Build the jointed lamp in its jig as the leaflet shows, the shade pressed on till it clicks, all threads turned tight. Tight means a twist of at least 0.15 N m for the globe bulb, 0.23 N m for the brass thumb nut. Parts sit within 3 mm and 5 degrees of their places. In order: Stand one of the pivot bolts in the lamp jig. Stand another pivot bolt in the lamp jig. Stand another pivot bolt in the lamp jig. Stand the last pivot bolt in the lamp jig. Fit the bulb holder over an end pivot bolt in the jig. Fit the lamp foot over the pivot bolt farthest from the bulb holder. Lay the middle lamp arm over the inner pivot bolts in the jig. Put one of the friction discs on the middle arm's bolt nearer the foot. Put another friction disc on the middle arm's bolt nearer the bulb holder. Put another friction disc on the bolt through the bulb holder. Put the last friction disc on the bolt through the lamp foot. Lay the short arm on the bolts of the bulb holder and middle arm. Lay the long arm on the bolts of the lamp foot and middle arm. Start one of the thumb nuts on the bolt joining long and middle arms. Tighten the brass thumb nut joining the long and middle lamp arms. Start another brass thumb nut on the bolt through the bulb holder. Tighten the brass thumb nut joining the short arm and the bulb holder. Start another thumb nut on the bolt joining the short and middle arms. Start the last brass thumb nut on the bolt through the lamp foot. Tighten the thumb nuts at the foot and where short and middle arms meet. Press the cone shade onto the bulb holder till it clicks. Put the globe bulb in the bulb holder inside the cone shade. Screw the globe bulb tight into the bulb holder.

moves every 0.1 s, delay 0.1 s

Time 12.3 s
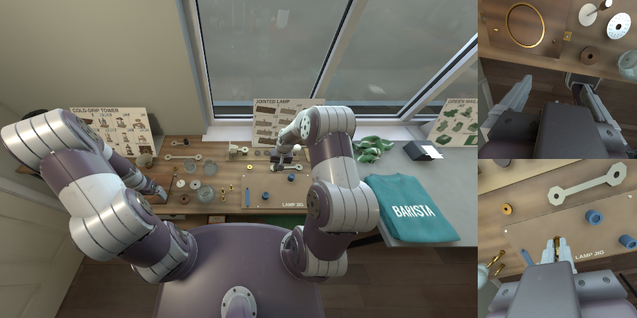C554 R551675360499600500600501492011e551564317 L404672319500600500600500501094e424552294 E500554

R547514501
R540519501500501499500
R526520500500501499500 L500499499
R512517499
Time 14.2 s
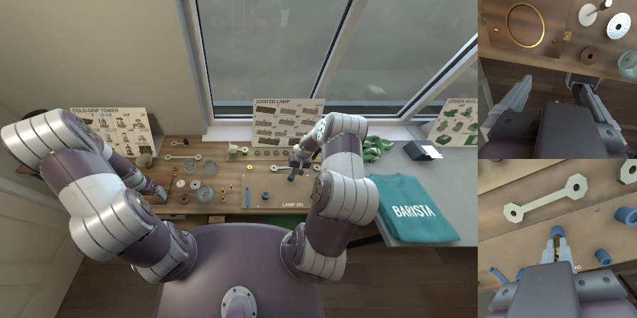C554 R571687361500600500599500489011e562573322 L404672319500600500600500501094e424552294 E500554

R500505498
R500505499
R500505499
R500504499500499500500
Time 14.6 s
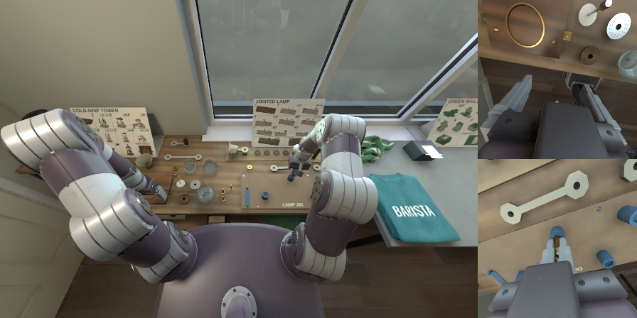C554 R571689361500600500599500488011e562575323 L404672319500600500600500501094e424552294 E500554

R500503499500497500500
R500503499500496500500
R500503499500495500500
R500502499500495500500
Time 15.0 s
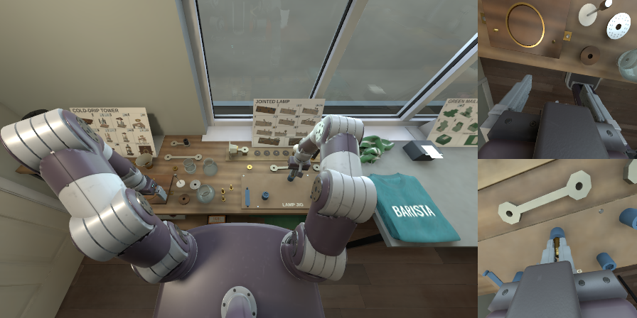C554 R571691361500600499600500492011e562576323 L404672319500600500600500501094e424552294 E500554

hold
hold
R500499499
hold
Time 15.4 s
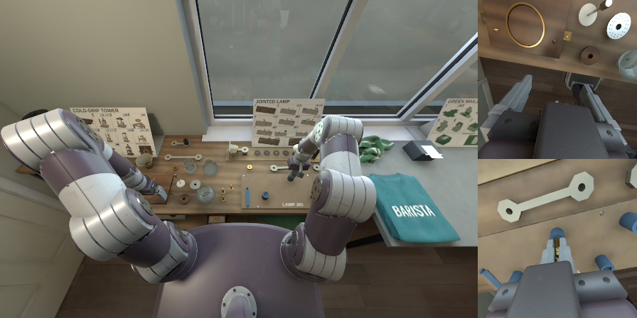C554 R571691361500600499600500496011e562576324 L404672319500600500600500501094e424552295 E500554

hold
hold
R500500500500500500515
hold
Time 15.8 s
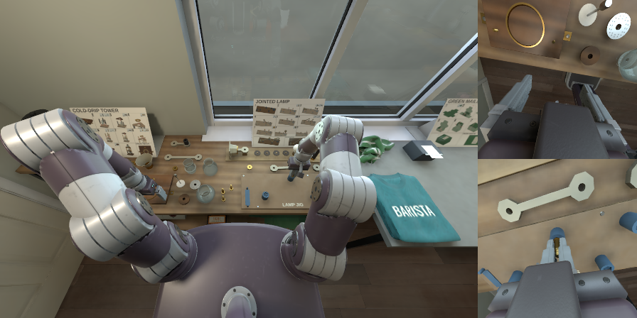C554 R571691361500600499600500496026e562577324 L404672319500600500600500501094e424552294 E500554

R500499499 L501499499500500500460
R501492499 L507499501500502500460
R501485499501500500500 L515499503500504500460
R502473497 L527499507500507500474
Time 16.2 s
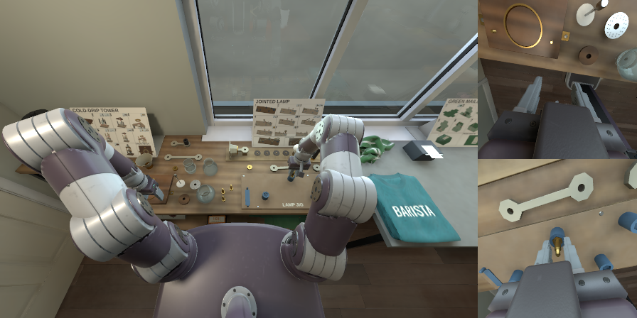C554 R571688361500600500600500496026e562574322 L407672320500600500600500499050e426552295 E500554

R504461493 L539499510500510500500
R511460482 L546499512501511500500
R520467470 L549499513501512499500
R526478461 L551500513500513499500
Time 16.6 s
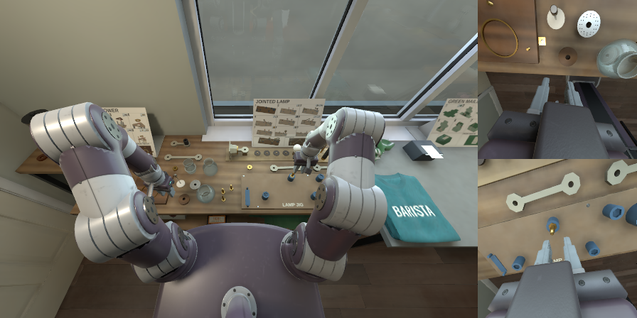C554 R576673354500600501600500496026e563562312 L425672326499600500599501483032e437551298 E500554

R528485456 L552500514500513499500
R529491454 L552501515500513499500
R528494454 L551501515501513499500
R529496454 L550503515501513498500
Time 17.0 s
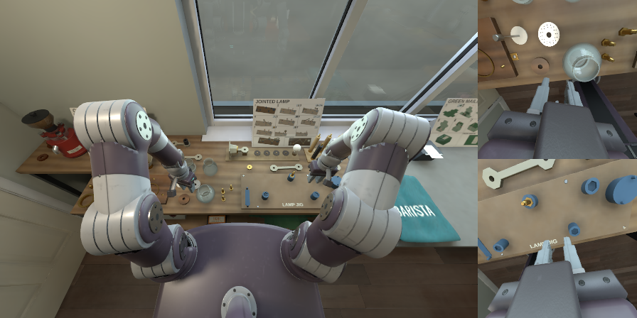C554 R588669336500600501600500496026e568555300 L447673332498600500593501464032e449552303 E500554

R529498453499500500500 L550506514500513498500
R528500454 L549510514500513499500
R526502457 L548514514501513499500
R520505467 L542522512501513498500
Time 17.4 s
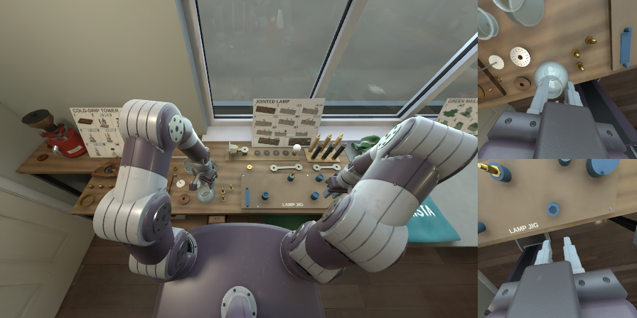C554 R600669318499600501600501496026e574553290 L468677339498600500585501447032e462556309 E500554

R512508479 L533529510500512498500
R505506489 L520528506500509498500
L508522502
L500513500501502499500
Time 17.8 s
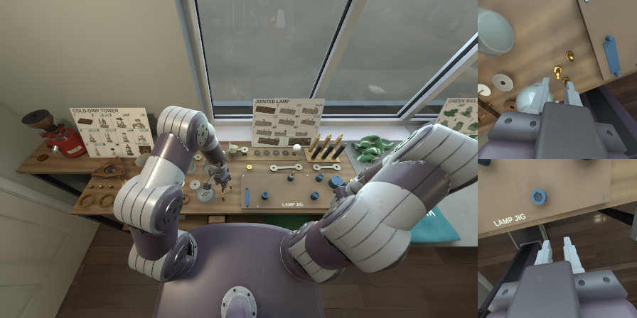C554 R603671312499600500600501496026e577554288 L477689341500600499578500437032e469566316 E500554

hold
hold
hold
hold
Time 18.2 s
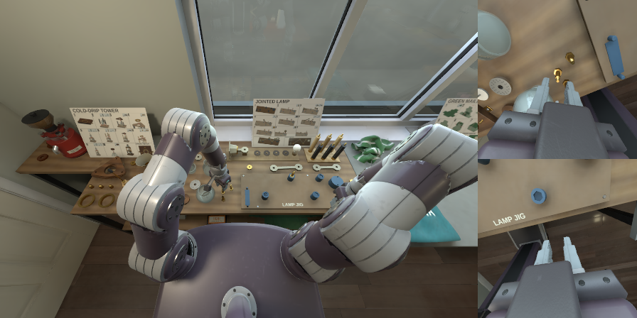C554 R603671312500600500600500496026e577554289 L477690342500600500577500436032e469567317 E500554

hold
hold
R498499499 L498500499
hold
L498499499
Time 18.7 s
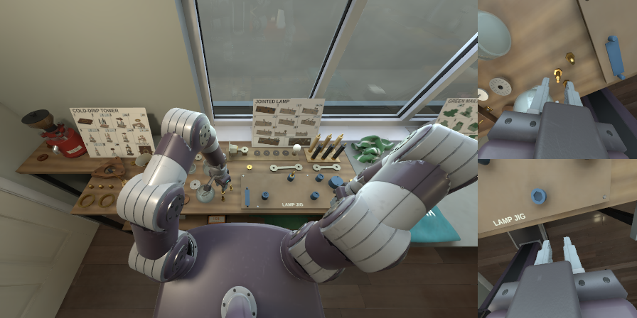C554 R603671312500600500600500496026e577554289 L477690342500600500577500436032e469567317 E500554

hold
hold
L500508499
L500518499
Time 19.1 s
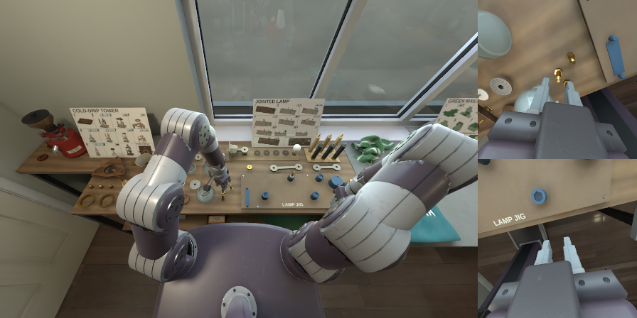C554 R603671312500600500600500496026e577554289 L477691342500600500577500436032e469568318 E500554

R499499499 L499523498
L499523499
L499519499
L499514499
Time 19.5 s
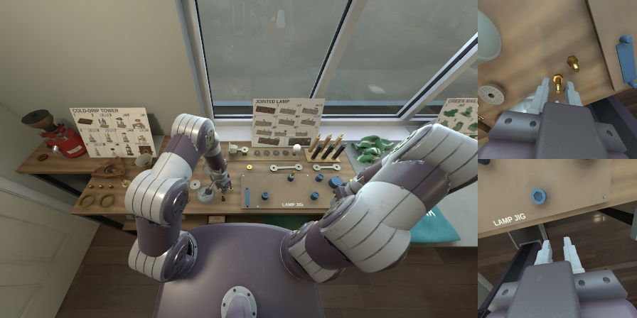C554 R603671312500600500600500496026e577554289 L477701341500600500577500436032e471576322 E500554

L499507499
L500502499
hold
L499499499
